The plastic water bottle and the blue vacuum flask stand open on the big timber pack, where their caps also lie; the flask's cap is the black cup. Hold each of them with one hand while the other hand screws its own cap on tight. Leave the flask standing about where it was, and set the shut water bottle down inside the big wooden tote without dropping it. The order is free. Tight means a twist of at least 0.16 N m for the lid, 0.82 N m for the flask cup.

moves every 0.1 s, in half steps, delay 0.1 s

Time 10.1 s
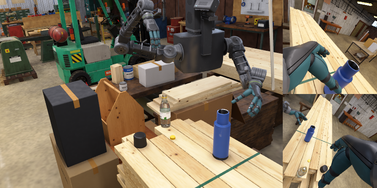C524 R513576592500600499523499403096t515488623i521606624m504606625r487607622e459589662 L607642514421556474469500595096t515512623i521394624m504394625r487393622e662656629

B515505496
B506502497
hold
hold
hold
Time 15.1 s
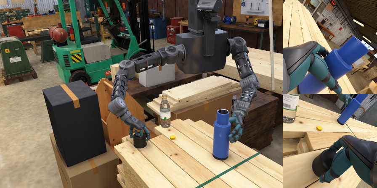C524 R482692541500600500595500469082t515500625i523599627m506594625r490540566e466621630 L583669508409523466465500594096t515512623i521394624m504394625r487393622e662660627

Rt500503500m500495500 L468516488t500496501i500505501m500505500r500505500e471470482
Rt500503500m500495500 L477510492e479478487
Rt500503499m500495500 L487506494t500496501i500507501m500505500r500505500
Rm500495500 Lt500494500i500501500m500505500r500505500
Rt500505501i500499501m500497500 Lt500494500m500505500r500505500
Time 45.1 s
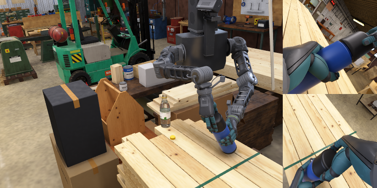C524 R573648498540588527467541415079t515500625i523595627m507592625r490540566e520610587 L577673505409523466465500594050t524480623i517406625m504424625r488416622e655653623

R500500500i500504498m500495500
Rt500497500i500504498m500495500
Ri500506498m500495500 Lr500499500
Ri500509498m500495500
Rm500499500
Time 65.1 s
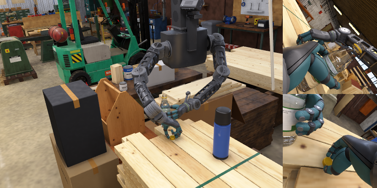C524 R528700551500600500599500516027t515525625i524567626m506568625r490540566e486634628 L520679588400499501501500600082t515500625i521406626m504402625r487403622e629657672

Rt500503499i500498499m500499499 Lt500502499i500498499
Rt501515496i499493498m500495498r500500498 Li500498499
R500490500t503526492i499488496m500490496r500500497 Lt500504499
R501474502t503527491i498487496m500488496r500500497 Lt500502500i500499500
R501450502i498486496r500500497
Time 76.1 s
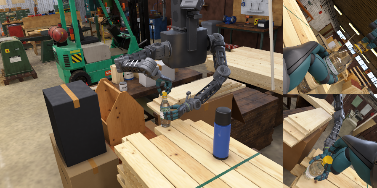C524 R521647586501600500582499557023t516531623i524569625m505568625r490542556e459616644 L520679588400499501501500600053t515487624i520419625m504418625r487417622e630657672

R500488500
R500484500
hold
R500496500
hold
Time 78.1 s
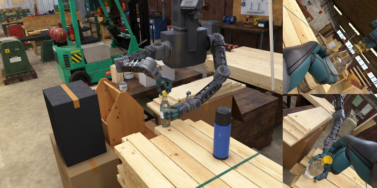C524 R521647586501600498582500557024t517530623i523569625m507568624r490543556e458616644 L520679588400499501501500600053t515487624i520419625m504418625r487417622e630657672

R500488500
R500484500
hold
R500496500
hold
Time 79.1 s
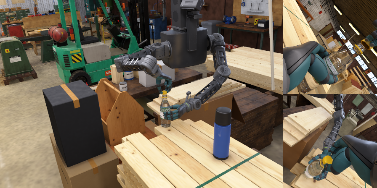C524 R521645587500600497582501557024t516531623i523570625m507568624r490543556e458616644 L521679588400499501501500600053t515487624i520419625m504418625r487417622e630657672

R500510500
R500512500
R500510500
R500508500
R500506500
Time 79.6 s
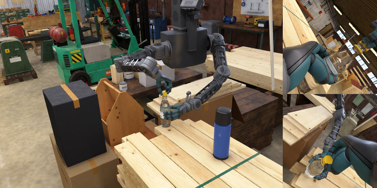C524 R521648586501600496582502557024t516530623i523570625m507568624r490543556e458616645 L521679588400499501501500600053t515487624i520419625m504418625r487417622e630657672

hold
hold
R500498500
R500492500
R500488500
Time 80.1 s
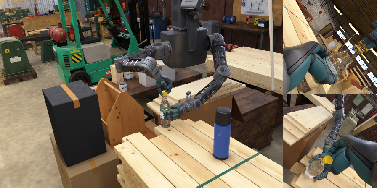C524 R521647586500600497582501557024t516531623i523570625m507569625r490543556e458616645 L520679588400499501501500600053t515486624i520419625m504418625r487417622e630657672

R500486500
R501490502
hold
hold
hold
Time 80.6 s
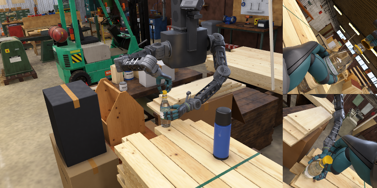C524 R521645587500600497582502557024t516531623i523570625m507569625r490543556e458616644 L520679588400499501501500600053t515486624i520419625m504418625r487417622e630657672

R499500498498500501500
R497502499
R497504499
R498508501
R498512501
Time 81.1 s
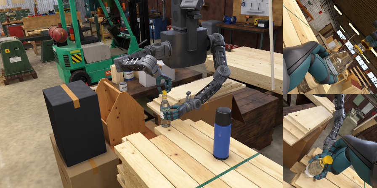C524 R521646586500600496582502557024t516531623i523570625m507569625r490543556e458616645 L521679588400499501501500600053t515487624i520419625m504418625r487417622e630657672

R500512500
R500510500
R500508500
Re498496501
hold
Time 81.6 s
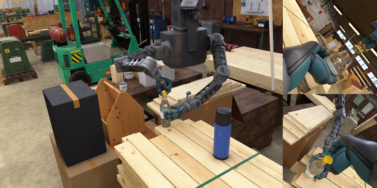C524 R521648586500600496582502557024t516530623i523570625m507568624r490543556e457616645 L520679588400499501501500600053t515486624i520419625m504418625r487417622e630657672

hold
hold
R500500500
R500494500
R500488500
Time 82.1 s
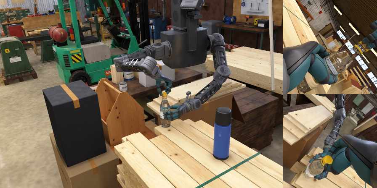C524 R521647586500600496582502557024t516531623i523570625m507569625r490543556e457616645 L520679588400499501501500600053t515486624i520419625m504418625r487417622e630657672

R500484500
R500490500
R500496500
hold
hold
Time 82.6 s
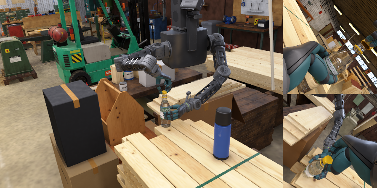C524 R521645586500600496582502557024t516531623i523570625m507569625r490543556e458615645 L521679588400499501501500600053t515487624i520419625m504418625r487417622e630657672

R500502500
R501504502 Lt502469494m500510498r500505499
R501506502t503527489i499486497m499486495
R500508500
R500510500
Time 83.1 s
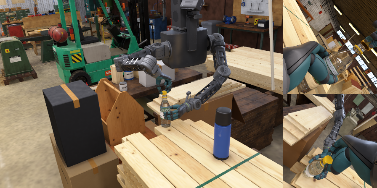C524 R521646587500600496582502557024t516531623i524570626m507569625r490543556e457616645 L521679588400499501501500600053t515487624i520419625m504419625r487418621e630657672

R500512500
R500510500i498485496
R500508500
hold
hold
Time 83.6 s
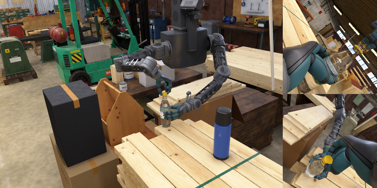C524 R521648587500600496582502557023t516531623i524570625m506568625r490543556e457616645 L521679588400499501501500600053t515487624i520420625m504419625r487418621e630657672

R500500500
R500494500
R500488500
R500484500
hold
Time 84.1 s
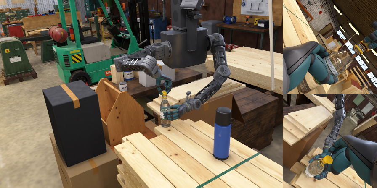C524 R521646587500600496582502557023t516531623i524570626m506568625r490543556e457616645 L521679588400499501501500600053t515487624i520420625m504419625r487418621e630657672

hold
hold
R502500499
R502502499501500502500
R502504499
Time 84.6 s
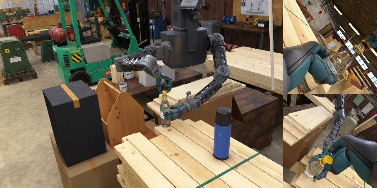C524 R521645587499600496582503557023t516531623i524570626m506568625r490543556e458616645 L521679588400499501501500600053t515487624i520420625m504419625r487418621e630657672

R500506500501500502500
R500510500
R500512500
R500510500
R500508500
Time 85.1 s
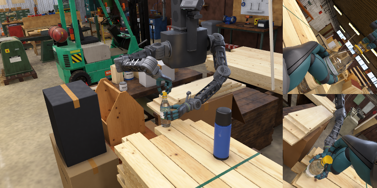C524 R521647586499600497582503557023t516531623i524570626m506568625r490543556e458616645 L521679588400499501501500600053t515487624i520420625m504419625r487418621e630657672

Rt504527489
hold
hold
R500500500
R500494500499500503500
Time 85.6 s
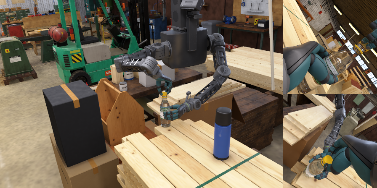C524 R521648586499600497582503557023t517531623i524570626m506568625r490543556e458616645 L520679588400499501501500600053t515487624i520420625m504419625r487418621e630657672

R500488500
R500484500
R500490500
hold
hold
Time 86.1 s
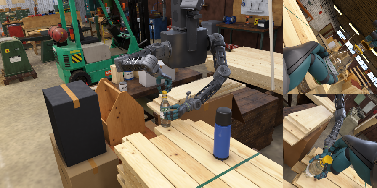C524 R521645586498600496582504557023t518531623i524570626m506568625r490543556e458616644 L521679588400499501501500600053t515487624i520420625m504419625r487418621e630657672

Lt501468493i501517498m501509498
R500502500
R500504500
R502506499
R502510499
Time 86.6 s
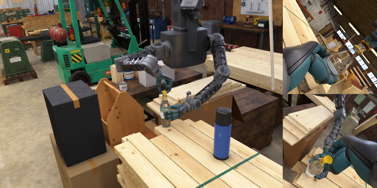C524 R521646586498600496582504557023t518531623i524570626m506568625r490543556e458616644 L521679588400499500500500600053t515487624i522420625m505419625r487418621e630657672

R500512500
R498510501
R500508500t501527489m500487495
hold
hold
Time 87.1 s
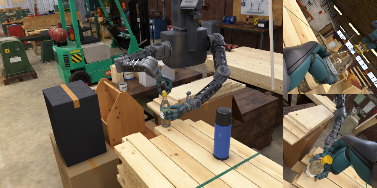C524 R521648586498600496582504557023t517531623i524570625m507568625r490543556e458616644 L521679588400499501501500600053t515487624i522420625m505419625r487418621e630657672

hold
hold
R500500500
R500494500
R500488500
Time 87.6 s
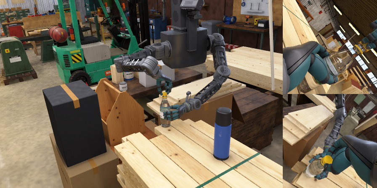C524 R521647587498600496582504557023t517531623i524570626m507568625r490543556e458616644 L520679588400498501501500600053t515487624i522420625m505419625r487418621e630657672

R500484500
hold
R500496500
hold
hold
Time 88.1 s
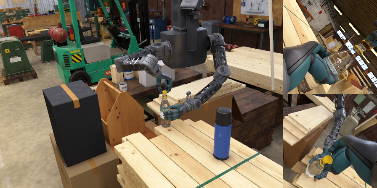C524 R521645586498600496582504557023t517531623i524570626m507568625r490543556e458616644 L521679588400499501501500600053t515487624i522420625m505419625r487418621e630657672

R500502500
R500504500
R498506501
R498508501
R500510500e498496501
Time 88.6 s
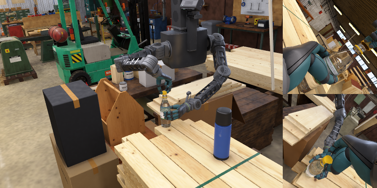C524 R521646587498600496582504557023t517531623i524570626m507568625r490543556e458616644 L521679588400499501501500600053t515487624i522420625m505419625r487418621e630657672

R500512500e498494501
R500510500
R500508500
hold
Lt503468493i499518497
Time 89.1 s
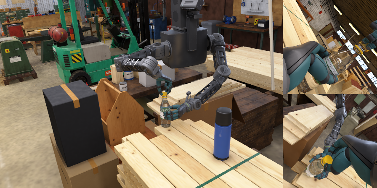C524 R521648586498600496582504557023t517531623i524570625m507568625r490543556e458615645 L520679588400499501501500600053t515487624i522419625m505419625r487418621e630657672

hold
hold
R501502502
R501496502
R500490500
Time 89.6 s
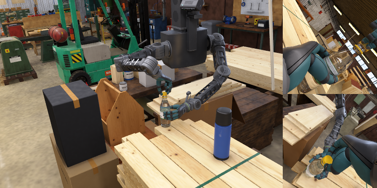C524 R521647587498600496582504557023t517531623i524570626m507568625r490543556e458615645 L520679588400498501501500600053t515487624i521420625m505419625r487418621e630657672

R500484500
R500488500
Ri497484495
hold
hold
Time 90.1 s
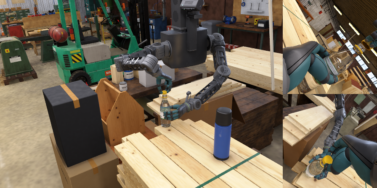C524 R521645587498600496582504557023t517531623i523569625m507568625r490543556e458615644 L521679588400499501501500600053t515487624i521420625m505419625r487418621e630657672

hold
R500502500
R502504499
R501506497
R501506497
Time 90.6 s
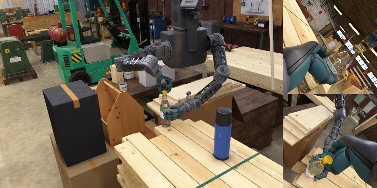C524 R521646586498600496582504557023t517531623i523570625m507568625r490543556e458615644 L521679588400499501501500600053t515487624i521420625m505419625r487418621e630657672

R500508500
R500508500
R500508500
R500508500
R500508500
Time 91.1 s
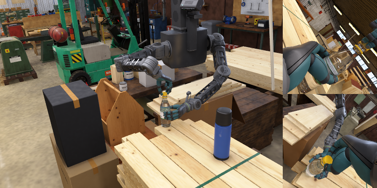C524 R521648586498600496582504557024t517530623i523569625m507568625r490543556e458616644 L521679588400499501501500600053t515487624i521420625m505419625r487418621e630657672

hold
hold
R498504501i498485496
R498502501
hold
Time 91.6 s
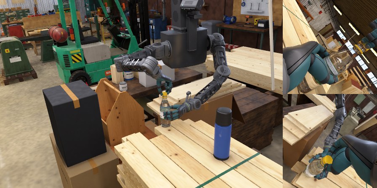C524 R521648586498600496582504557024t517530623i523569625m507568625r490543556e458616644 L520679588400499501501500600053t515487624i521420625m505419625r487418621e630657672

R501502502
hold
R501502502
hold
hold
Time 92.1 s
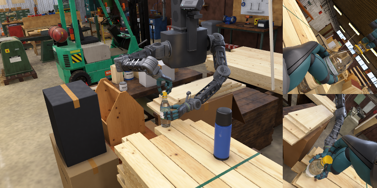C524 R521648587498600496582504557024t517530623i523569625m507568625r490543556e458616644 L521679588400499501501500600053t515487624i521420625m505419625r487418621e630657672

R500504500
R500506500
hold
hold
R500500500
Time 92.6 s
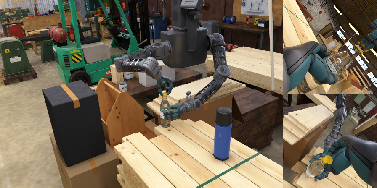C524 R521648587498600496582504557024t517531623i523570625m507568625r490543556e458616644 L520679588400499501501500600053t515487624i521420625m505419625r487418621e630657672

hold
hold
R500504500
R500508500500508500500
R498506501500544500500
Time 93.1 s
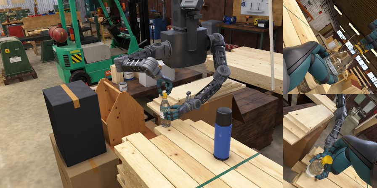C524 R522649587498600496583504555024t516531623i523570625m507568625r490543556e457616645 L521679588400499501501500600053t515487624i521420625m505419625r487418621e630657672

R497504499501584502500
R497504502501606502500
R497506502500610500500
R497506502500606500500
R498506501500602500500 Lt501468492m500509498r501504500
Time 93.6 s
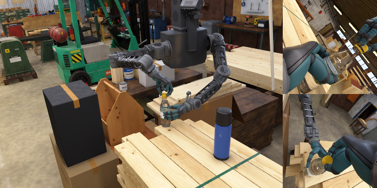C524 R521649587496600500595504470024t516531623i523570625m507568625r490543556e446612662 L520679588400499501501500600053t516487624i521420625m505419625r487418621e630657672

R499506503500598500500
R499506503500596500500
R499506503501596502500
R499506503499596503500
R501508502499598503500
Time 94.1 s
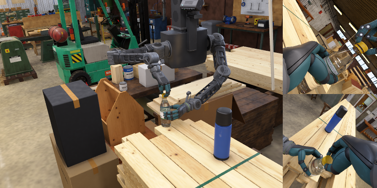C524 R521649588497600503538504408023t516531623i523570625m507568625r490543556e443611667 L521679588400499501501500600053t516487624i521419625m504419625r488418621e630657672

R501508502501604502500
R501506502501608502500e539518427 Le500502500
R502506503499610503500
R504506502499602503500
R503506501499576503500
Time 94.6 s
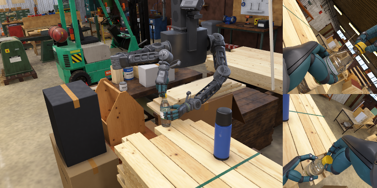C524 R522649588502600504447504415023t516531623i523569625m507568625r490543556e454615649 L521679588400499501501500600053t516487624i521420625m504419625r488418621e630657672

R500506500502550503500
R501506502501540502500t504527489e524492470
R503506501501538502500e519466477 Le501506502
R501504502501538502500e521450481
R500504500501542502500e522436483
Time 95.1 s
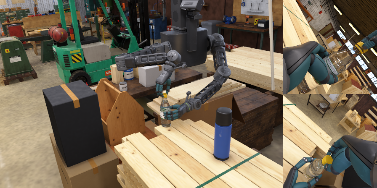C524 R522650588502600503420504440023t516531623i523570625m507568625r490543556e460613642 L521679588400499501501500600053t516487624i521420625m504419625r488418622e630658672

R500504500500552500500e528432481 Le499498498
R500504500500558500500e535434480
R500504500501562502500e539438480
R499504498501578502500e547442478
R500504500500594500500e548448479 Lt500468493
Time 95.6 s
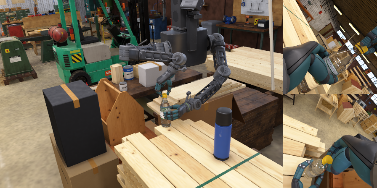C524 R522650588504600502401504487023t516531623i523569625m507568625r490543556e468596637 L521679588400499501501500600053t516487624i521420625m504419625r488418622e630657672

R500502500500570500500
R500502500501530502500
hold
hold
Rt504523491i499487496m499489495
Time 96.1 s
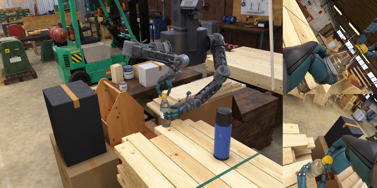C524 R522650588504600500404504527023t516531623i523570625m507568625r490543556e475590634 L521679588400499501501500600053t515487624i521420625m504419625r488418622e630657672

Rt501510497i499495499m500495498
Rt500499500i500501500m500501500
R500500500t499497500i500503500m501503500
Rt500496500i500505500m500505500
Rt499491500i500506500m500507500r500498504
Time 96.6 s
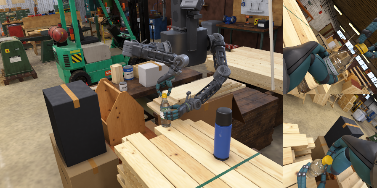C524 R522650588504600501404504527030t516527623i523573625m507571625r490543556e475590634 L521679588400499501501500600053t515487624i521420625m504419625r488418622e630657672

Rt499492501i500502500m500504501r500499505
Ri500499500m500501501r500499505
R500500500500498500500r500499505
R498500501500470500500r500499504e489496509
R498500501500432500500r500499504
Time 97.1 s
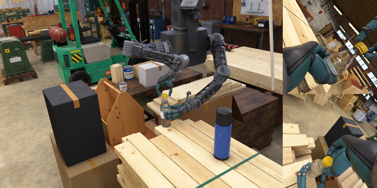C524 R522650588504600501402503518041t515519624i523574625m507575626r490541564e474590635 L521679588400499501501500600053t515487624i521420625m504419625r488418622e630657672

R497500499498410501500e460500530
R497502499498406501500
R497502499498408501500
R497500499498408501500
R497500499498406501500e438540556 Lt502468493
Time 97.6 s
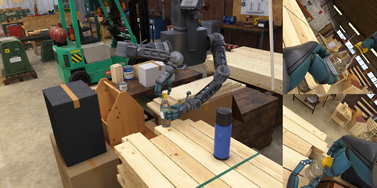C524 R522650588501600502422502438041t515519624i523574625m507575626r490540566e460594645 L521679588400499501501500600053t515487624i521420625m504419625r488418622e630657672

R500502500499406498500t500504500i500497500m500496500
R500502500499406498500t500506499m500497499
R499500498497410499500t500502500m500497500
R497500499497438499500t500504500i500495500m500495500
hold
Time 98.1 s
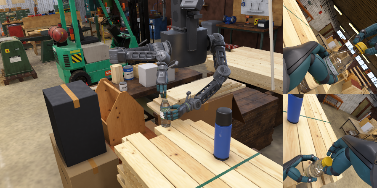C524 R522650587500600500488500401033t515523624i523570625m507570625r490540566e446608661 L521679588400499501501500600053t515487624i521420625m504419625r488418622e630657672

R500500500500494500500t500501500i500495500m500495500
Rt500498500i500495500m500495500
Ri500495500m500495500
Ri500501500m500494500
Rt500510498i500496498m499497498r500500499
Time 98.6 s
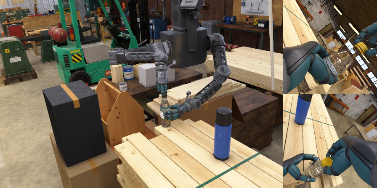C524 R522650587500600500491500400028t516521625i524565626m507563626r490540566e446608661 L521679588400499501501500600053t515487624i521420625m504419625r488418622e630657672

R500502500t501522494i499491497m499493496r500500497
Rt501524493i499489497m499491495
R500500500500504500500i498489497r500500497
R500500500500536500500i498488497m500490496r500500497
R500500500500576500500t502522494r500500497
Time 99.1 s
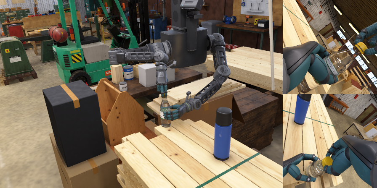C524 R522650587500600500480500402023t514525624i524564625m506563625r490541562e447607659 L521679588400499501501500600053t515487624i521420625m504419625r488418622e630657672

R500500500501598502500t503523493r500500497
R500500500501600502500t504526492i498487496m499488495r500501497
R500500500498568501500t506529490i497486495m499486494e549458453
R501498502500528500500t509530490m499485493r500501498
Rt511530490r500501498
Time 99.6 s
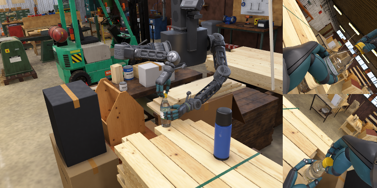C524 R522650587500600500424500434023t509525624i524562625m506564625r490542558e459595646 L521679588400499501501500600053t515487624i521420625m504419625r488418622e630657672

R500498500500502500500
Lt503468493r500504500
Rt512530489r500501499
R500500500500502500500
R500500500500526500500
